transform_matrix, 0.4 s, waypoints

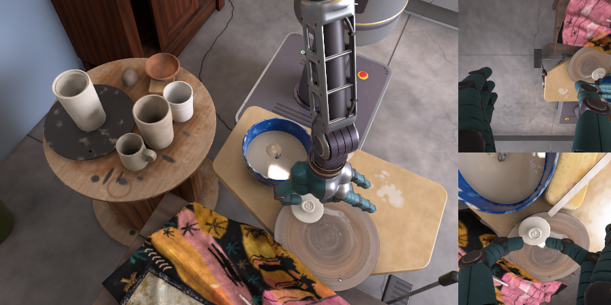R 644 164 604, -2 3 -100, -50 87 4, 49, tips 0 -40 210, 37 164 207, 0 37 212, -37 164 207. L 751 643 919, 0 0 -100, 0 -100 0, 202, tips 0 120 232, 37 -117 234, 0 -117 234, -37 -117 234. Camera 1130 149 1640, -43 -22 -87, -47 88 1
right matrix: -0.868 -0.496 -0.022 0.644 -0.497 0.867 0.033 0.164 0.003 0.040 -0.999 0.604; gripper: 0.049; thumb: 0.000 -0.040 0.210; index: 0.037 0.164 0.207; middle: 0.000 0.037 0.212; ring: -0.037 0.164 0.207
left matrix: 1.000 -0.001 -0.002 0.751 -0.001 -1.000 -0.002 0.643 -0.002 0.002 -1.000 0.919; gripper: 0.202; thumb: 0.000 0.120 0.232; index: 0.037 -0.117 0.234; middle: 0.000 -0.117 0.234; ring: -0.037 -0.117 0.234

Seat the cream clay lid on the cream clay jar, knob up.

right matrix: -0.866 -0.500 -0.020 0.644 -0.500 0.865 0.034 0.166 0.000 0.039 -0.999 0.563; thumb: 0.000 -0.041 0.211; index: 0.037 0.164 0.206
left matrix: 1.000 -0.001 -0.001 0.751 -0.001 -1.000 -0.001 0.643 -0.001 0.001 -1.000 0.918
